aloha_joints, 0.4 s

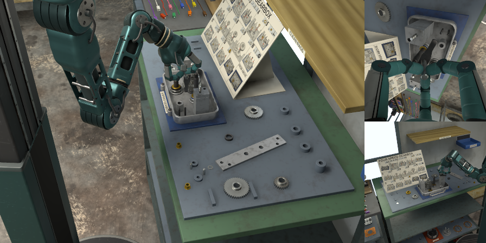R joints -68 5 126 -46 -96 -118, 313 311 1040, 24 25 -94, -96 17 -21, 7, tips 0 -13 136, 9 5 135, -10 6 136. Torso joints 797. Base. Camera 385 -923 1941, -5 75 -66, 100 6 -1
[-1.184, 0.093, 2.200, -0.803, -1.672, -2.055, 0.05, 0.000, -0.013, 0.136, 0.009, 0.005, 0.135, -0.010, 0.006, 0.136, 0.797, 0.000, 0.000, 0.000]

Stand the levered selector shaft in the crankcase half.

[-1.153, 0.178, 1.975, -0.629, -1.669, -2.317, 0.00, 0.000, -0.001, 0.127, -0.001, -0.002, 0.129, 0.005, -0.007, 0.119, 0.798, 0.000, 0.000, 0.000]
